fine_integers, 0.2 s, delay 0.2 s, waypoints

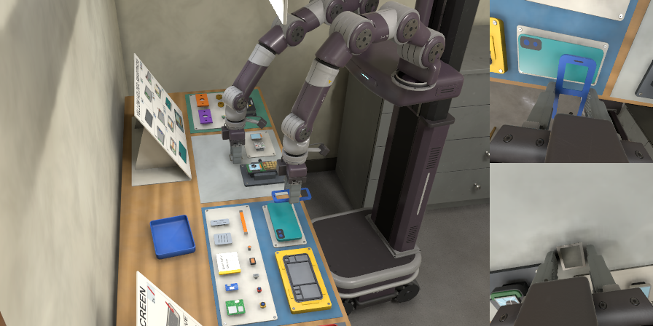R 556 -12 14, 0 0 -100, -13 -99 0, 46. L 486 318 98, 0 0 -100, -14 -99 0, 46. Base. Camera 954 1364 1070, -24 -76 -61, -96 29 1
55649,-1184,1422,31343,-2057,-19,4555,48558,31838,9826,-31333,2137,-24,4614,0,0,0

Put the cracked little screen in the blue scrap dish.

55577,-1155,2787,31311,-2057,-131,4555,48550,31836,9840,-31322,2135,-91,3618,1,0,0
